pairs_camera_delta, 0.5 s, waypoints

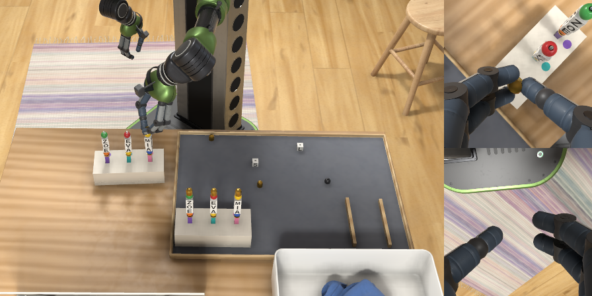R -320 -351 2322, -3 68 73, -62 56 -55, 27, tips 0 -23 145, 12 22 147, -12 22 147. L -183 -52 1575, -33 83 46, -68 -54 49, 2, tips 0 11 145, 12 -7 146, -12 -10 146. Base. Camera 2102, 2 -68 -73

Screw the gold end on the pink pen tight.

R: position x=+0 y=+0 z=+0 grip=-1 thumb thumb_x=+0 thumb_y=+0 thumb_z=+0 index index_x=+0 index_y=+0 index_z=+0 middle middle_x=+0 middle_y=+0 middle_z=+0 | L: position x=+1 y=+0 z=+0 rotation rx=-0.4 ry=+13.3 rz=+14.5 grip=-2 thumb thumb_x=+0 thumb_y=-19 thumb_z=-10 index index_x=+0 index_y=+13 index_z=-6 middle middle_x=+0 middle_y=+16 middle_z=-7 | base forward=+0 left=+0 turn_left=+0.0
